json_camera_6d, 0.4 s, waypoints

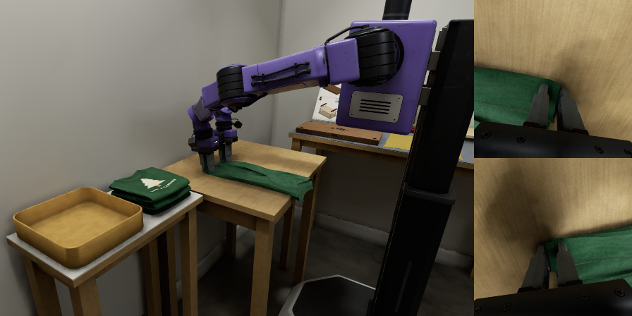R -47 5 1192, 4 97 23, 86 9 -50, 17. L -107 39 1090, 10 93 35, -87 -9 49, 18. Base. Camera 1149, 4 -94 -34
{"right": {"position": [-0.047, 0.005, 1.192], "rotation": [0.502, -0.217, 0.837, 0.864, 0.087, -0.495], "gripper": 0.017}, "left": {"position": [-0.107, 0.039, 1.090], "rotation": [-0.490, 0.348, -0.799, -0.867, -0.094, 0.490], "gripper": 0.018}, "base": [0.000, 0.000, 0.000]}

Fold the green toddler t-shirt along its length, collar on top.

{"right": {"position": [-0.043, 0.005, 1.190], "rotation": [0.500, -0.203, 0.842, 0.866, 0.115, -0.486], "gripper": 0.012}, "left": {"position": [-0.103, 0.040, 1.088], "rotation": [-0.491, 0.352, -0.797, -0.868, -0.120, 0.482], "gripper": 0.012}, "base": [0.000, 0.000, 0.000]}
